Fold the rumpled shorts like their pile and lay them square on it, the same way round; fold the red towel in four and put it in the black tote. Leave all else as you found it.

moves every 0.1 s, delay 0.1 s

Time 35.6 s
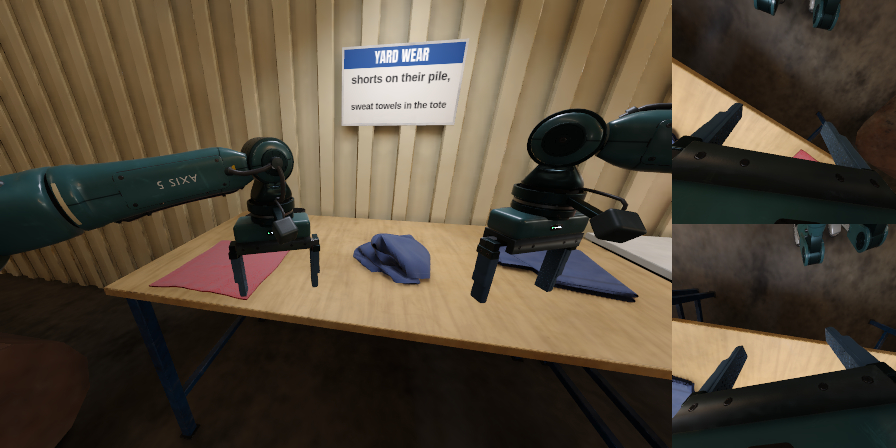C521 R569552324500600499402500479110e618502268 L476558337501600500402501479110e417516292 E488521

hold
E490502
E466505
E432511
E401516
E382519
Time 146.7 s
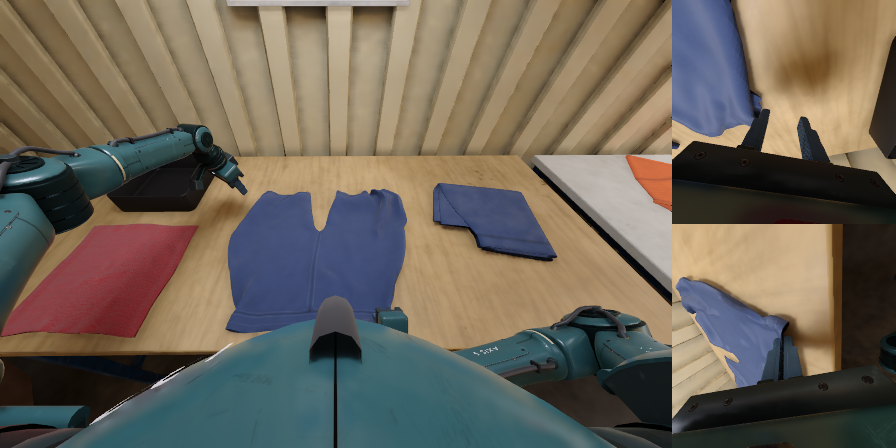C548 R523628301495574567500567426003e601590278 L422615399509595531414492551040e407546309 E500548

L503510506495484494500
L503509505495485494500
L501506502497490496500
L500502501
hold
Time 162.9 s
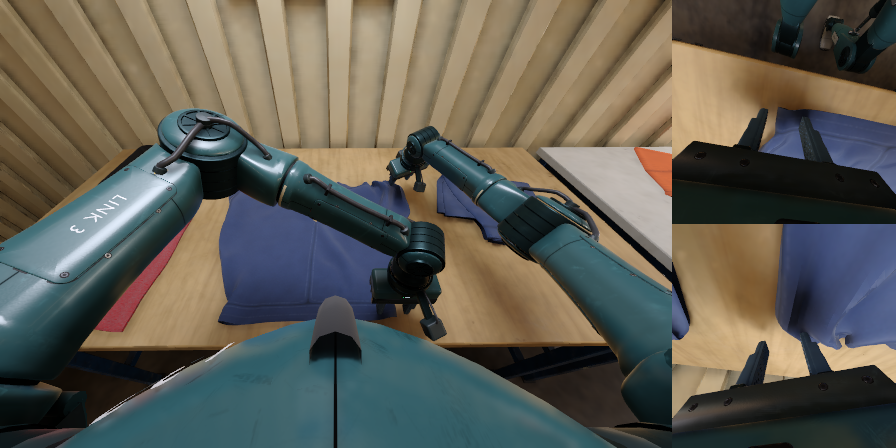C548 R551614408500588548407518467045e579563311 L530618303500600500400500500045e462535317 E500548

R501513503 L500510501e502505500
L500506501
R501503501
hold
hold
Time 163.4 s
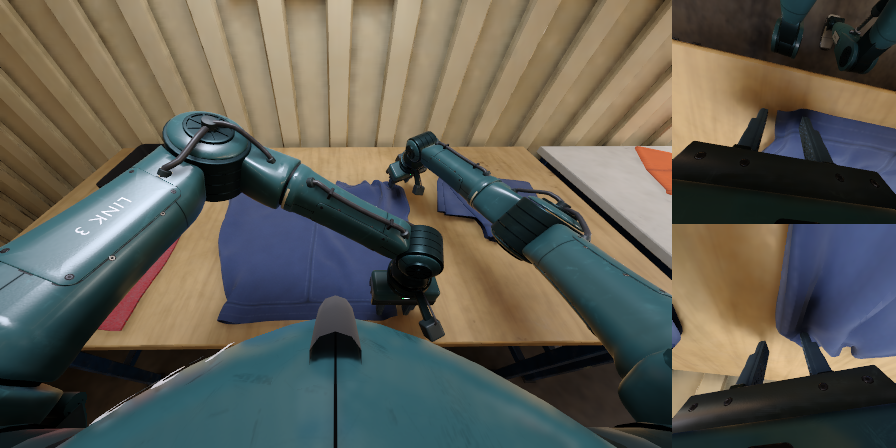C548 R552617409500588548407518467045e576564311 L530620303500600500400500500045e463536317 E500548

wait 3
R500501500500500499491 L500504501500500499491
hold
hold
R501501500
R501501500500500500491 L501504500499500499491
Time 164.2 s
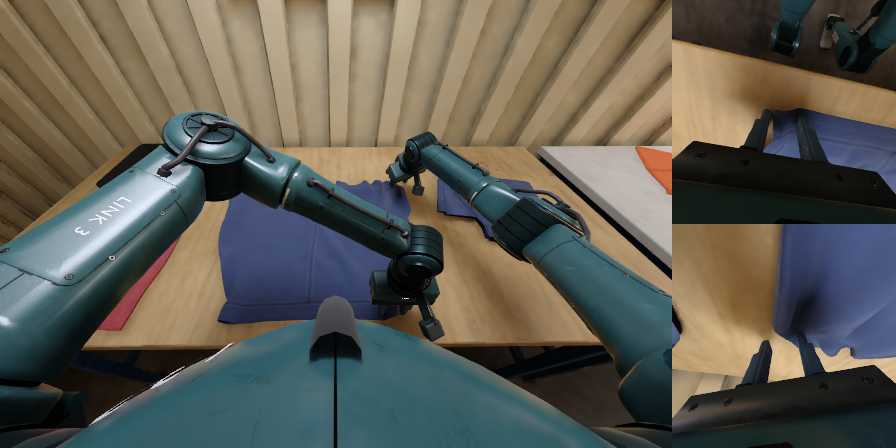C548 R552617409500588548408518467036e576564311 L530620303500600500400500500036e463536317 E500548

hold
L501504500500500499497
hold
R500500501500500500491 L501504500500500499490
L501504500499500499490
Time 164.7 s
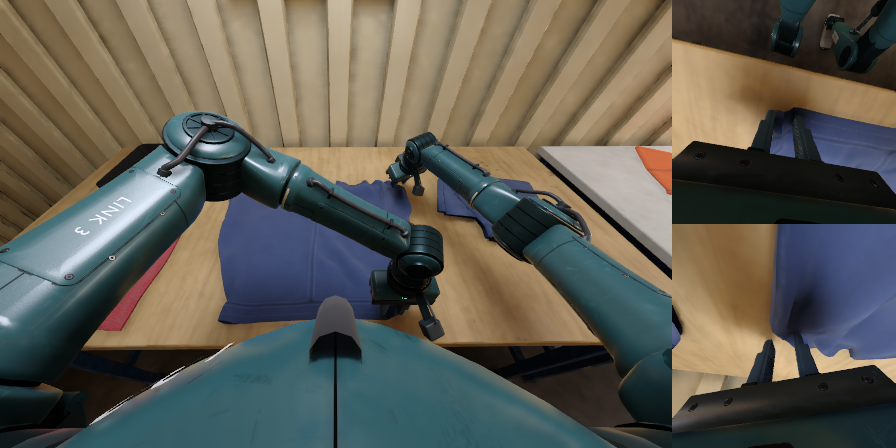C548 R552617409500588548408518467027e577564311 L530620303500600500400500500026e463536317 E500548

hold
hold
R500501500500500500482 L501504500500500499492
L501504500500500499492
L501504500500500500494
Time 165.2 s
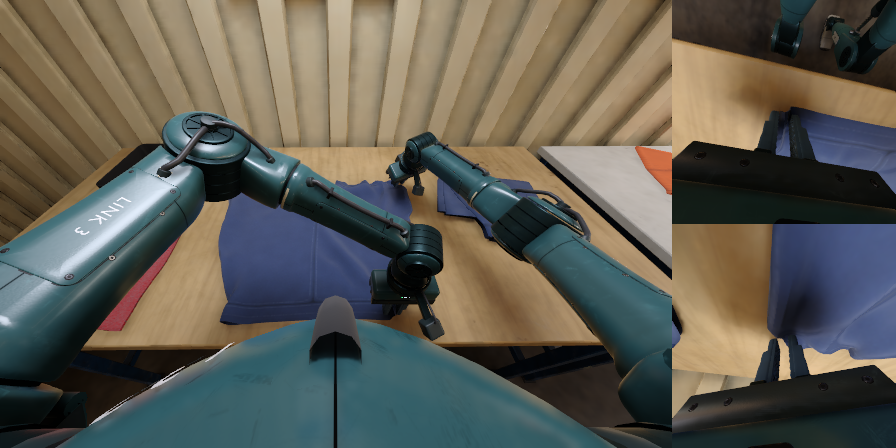C548 R552617409500588548408519467009e577564311 L530619303500600500400500500013e463536317 E500548

L500504500
hold
hold
hold
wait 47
R501501502
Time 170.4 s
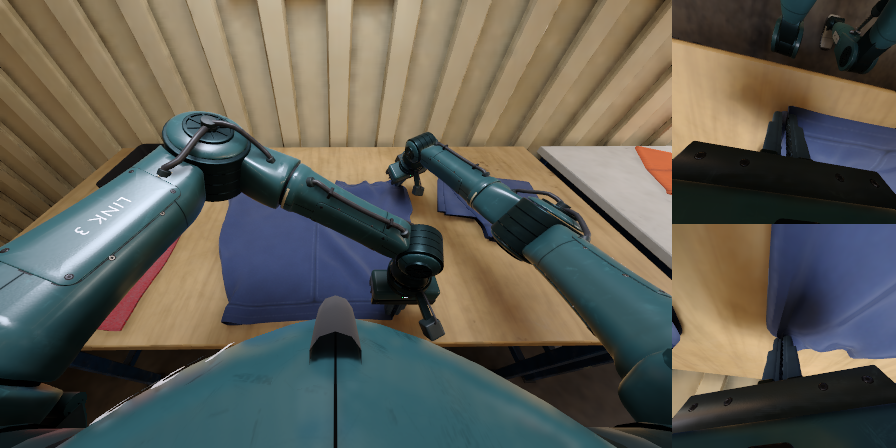C548 R552617409500588548408519467002e577564311 L530619303500600500400500500008e463536317 E500548

hold
hold
hold
hold
R501491500499503502500 L499498500
R501481499499507504500 L497493500
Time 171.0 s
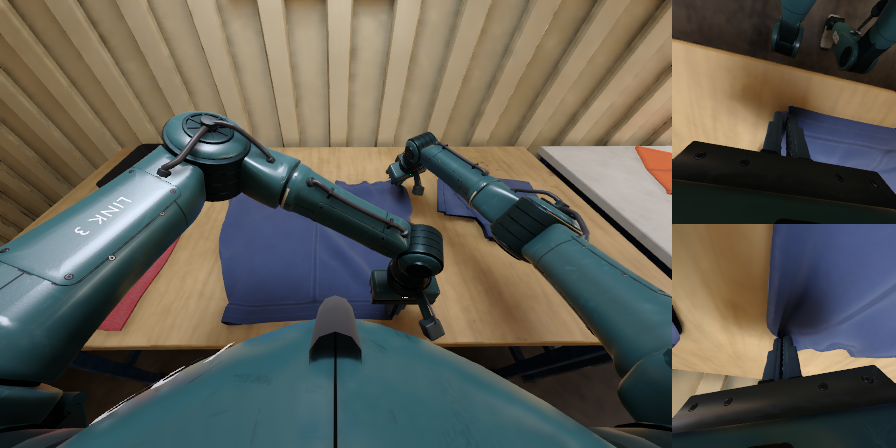C548 R552617409500588548407518467002e576564311 L530619303500600500400500500008e463536316 E500548

R502476498500508505500 L496489499
R502477498500508504500 L496487499
R501477499500507504500 L496486500
R501479499500507504500 L496487500
R501487499 L498492500
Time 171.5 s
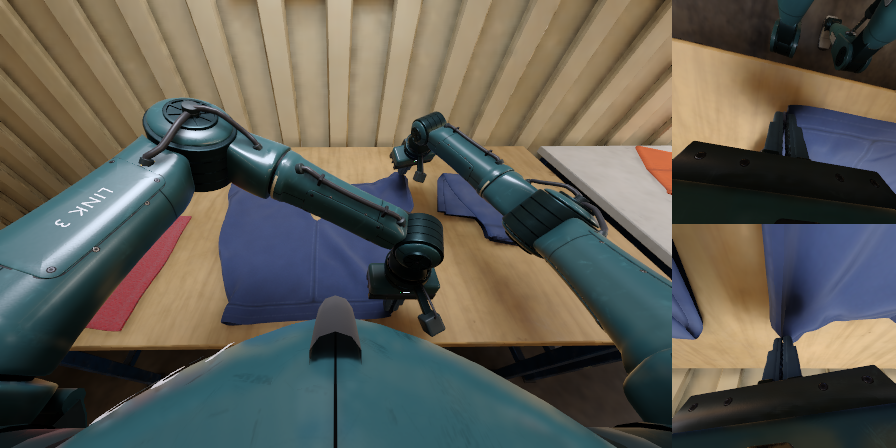C548 R553604408500588548403511480002e579561311 L528613303500600500400500500006e460533317 E500548

R500495500500502501500
R500500500 L500500500
hold
hold
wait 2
R494492500501502502500 L497496500
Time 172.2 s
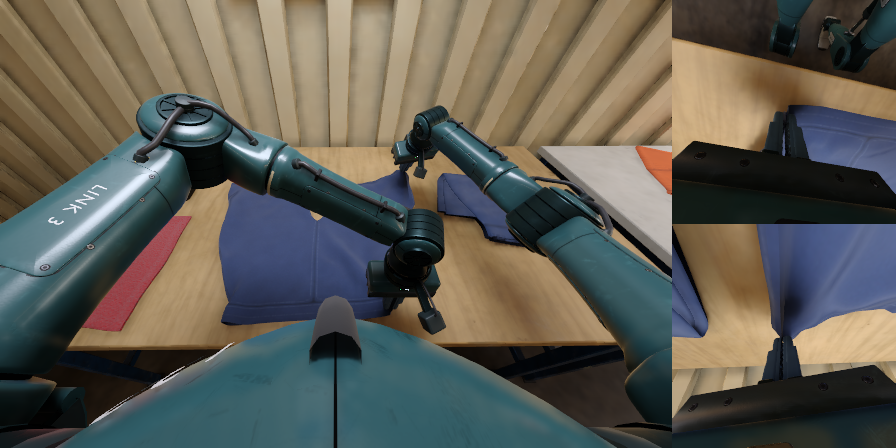C548 R553602408500588548402509484002e580560311 L528612303500600500400500500006e459532317 E500548

R489484499501504503500 L495491500
R486480499501506503500 L494489500
R486482499501506503500 L494490500
R487482499501505503500e497491504 L494491500
R488481499501505503500 L494490500
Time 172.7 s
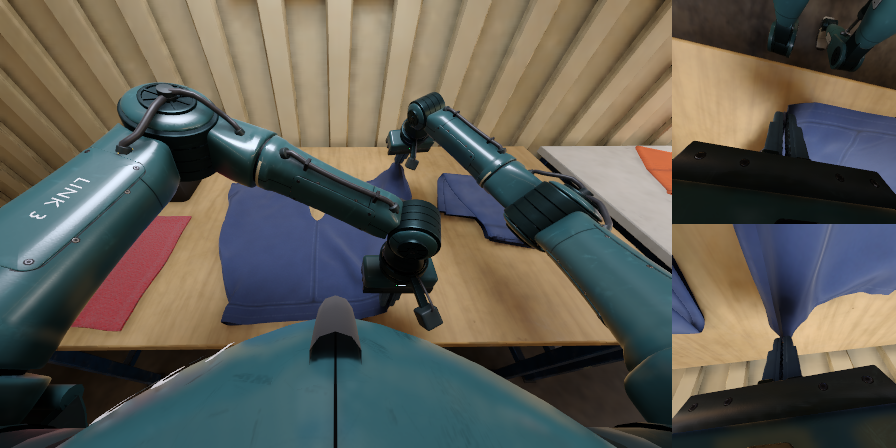C548 R547594408500587549400505492002e579558312 L525607303500600500400500500006e456529317 E500548

R487480499501506504500 L494490500
R486482499501506503500 L494490500e493492500
R483483500500503502500 L493491500e492491500
R481483499500501501500 L492491500e491492500
R480484499 L491492500e490493500
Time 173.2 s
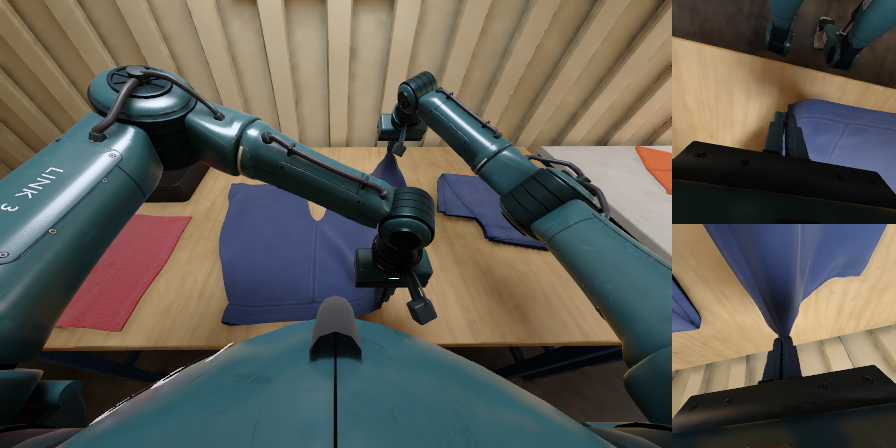C548 R539584407500587550400500500002e576554314 L522602303500600500400500500006e452526318 E500548

R480484500 L491492500
R480485500 L491491500
R480484500 L490491500
R479484499 L490492500
R481485499 L491492500
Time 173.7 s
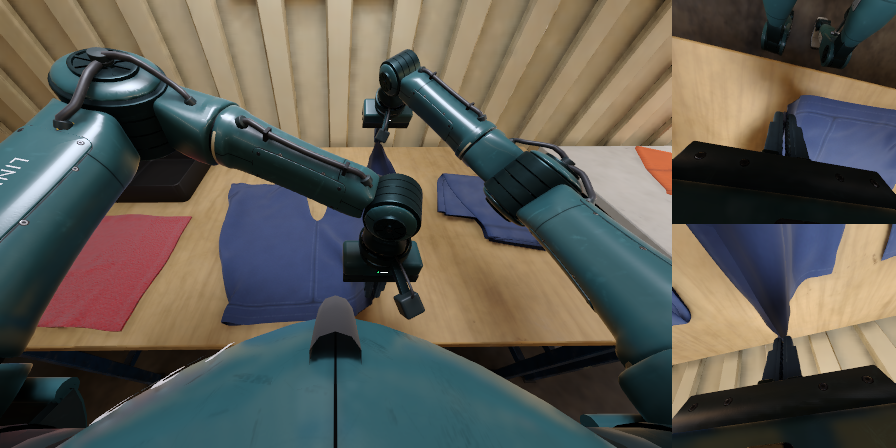C548 R528576407500587550400500500002e568549317 L517598303500600500400500500006e447522317 E500548

R488491500 L495495500
hold
L500500500
hold
hold
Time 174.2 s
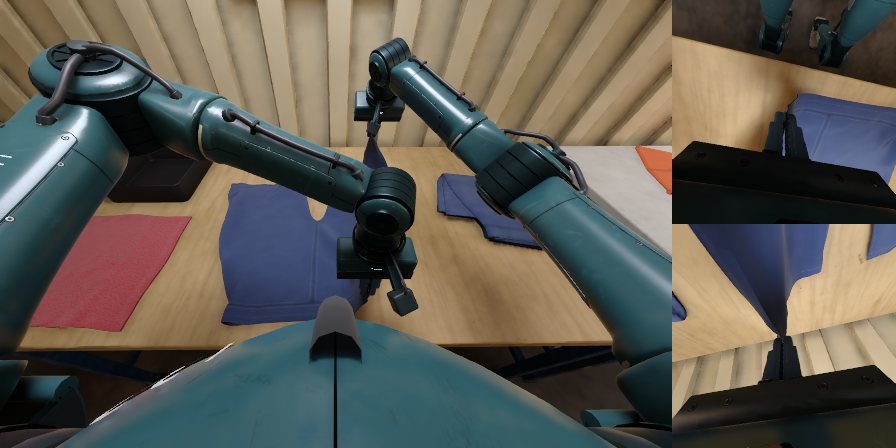C548 R524573406500586550400500500002e564546318 L515596303500600500400500500006e444521317 E500548

hold
B500501500
B500505500
B500510500
B500515500
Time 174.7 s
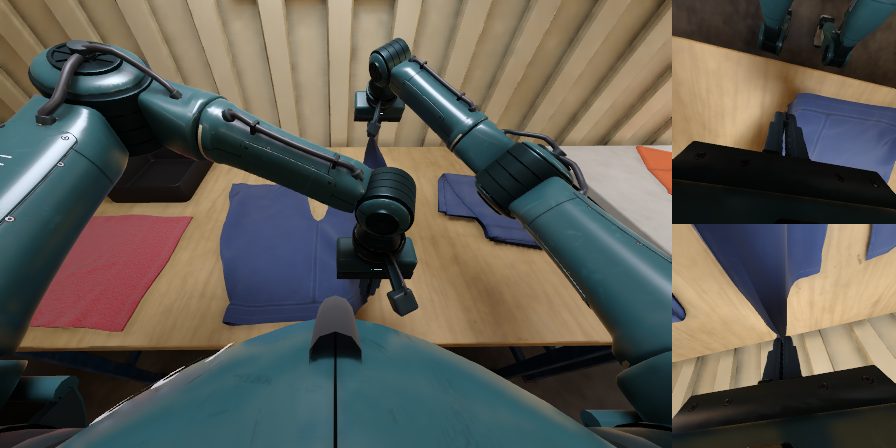C548 R524573406500586550400500500002e564546318 L515596303500600500400500500006e444521317 E500548

B500519500
B500523500
B500528500
B500531500
B500533500
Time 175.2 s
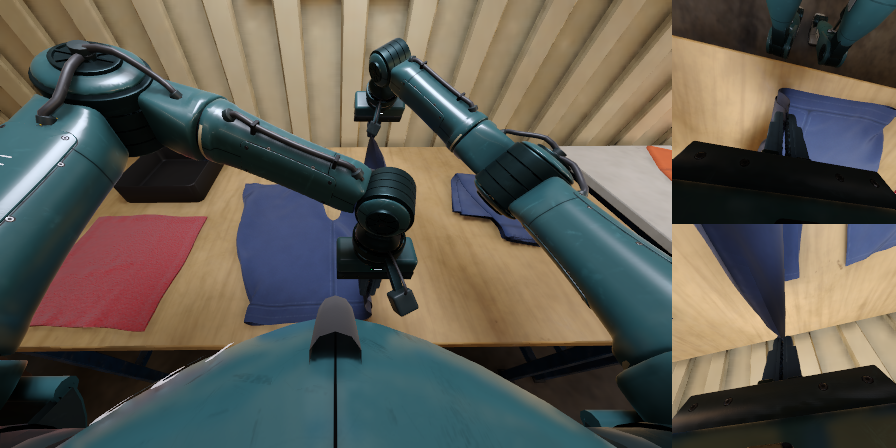C548 R524573406500586550400500500002e565546318 L515596303500600500400500500006e446521317 E500548

B500535500
B500537500
B500537500
B500537500
B500536499
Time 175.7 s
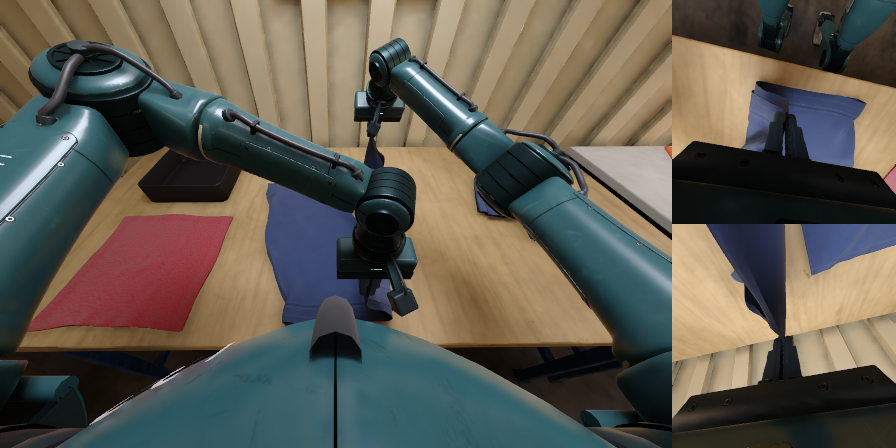C548 R524573406500586550400500500002e566546318 L515596303500600500400500500006e446521317 E500548

B500534499
B500532500
B500529500
B500525500
B500521500
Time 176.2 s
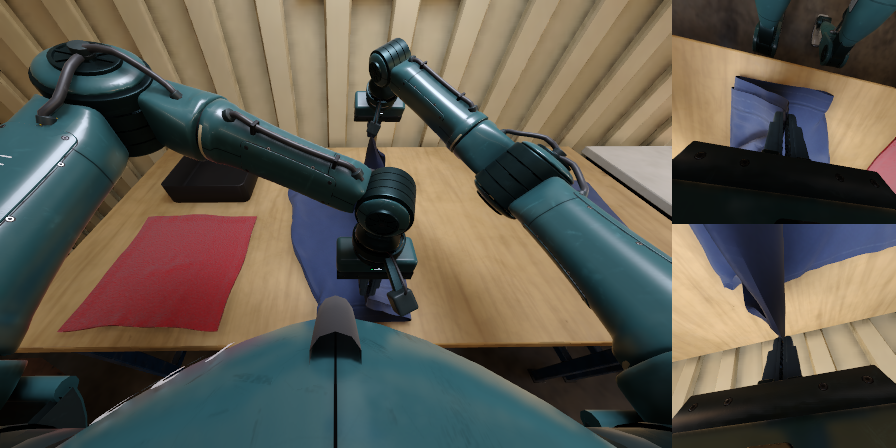C548 R524573406500586550400500500002e565546318 L515596303500600500400500500006e446521317 E500548

B500517500
B500513500
B500508500
hold
hold
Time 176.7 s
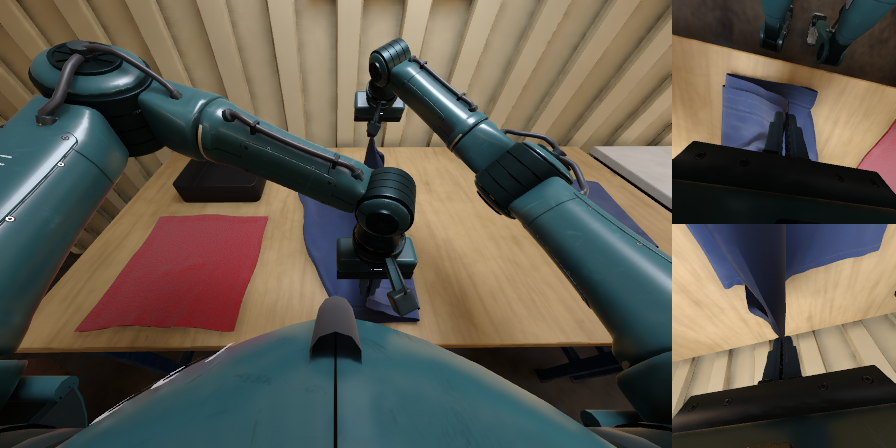C548 R524573406500586550400500500002e564546318 L515596303500600500400500500006e445521317 E500548

hold
hold
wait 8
R501500500 L501500500 B500501500
R503500500 L503500500 B500503500
R504500500 L504500500 B500505500
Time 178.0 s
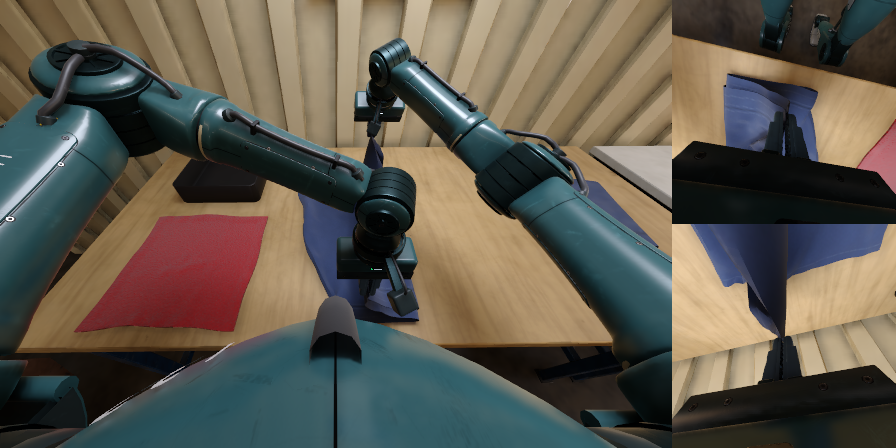C548 R524573406500586550400500500002e564546318 L515596303500600500400500500006e445521317 E500548

R506500499 L506500499 B500506500
R507500499 L507500499 B501507500
R509500499 L509500499 B501509500
R510500500 L510500500 B501510500
R511500500 L511500499 B500511500
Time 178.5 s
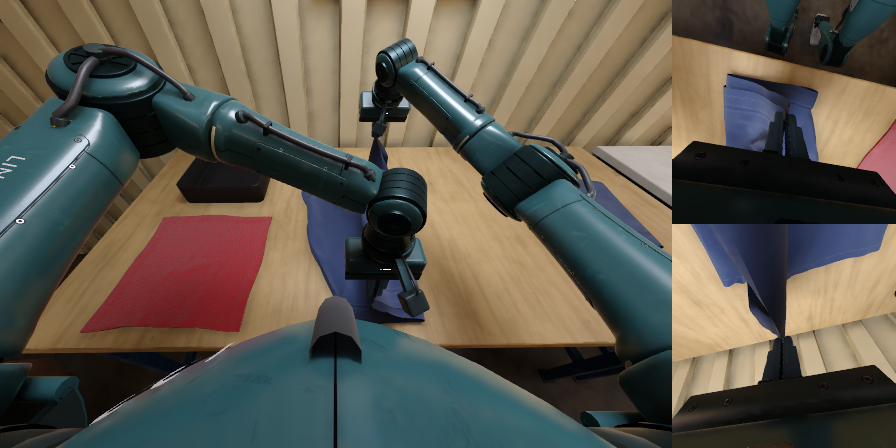C548 R527573406500586550400500500002e567547317 L518596303500600500400500500006e448521317 E500548

R513499499 L513499499 B500513500
R514500499 L514500499 B500514500
R515500499 L514500499 B501515500
R515500499 L515500499 B501515500
R517500499 L516500499 B501516499
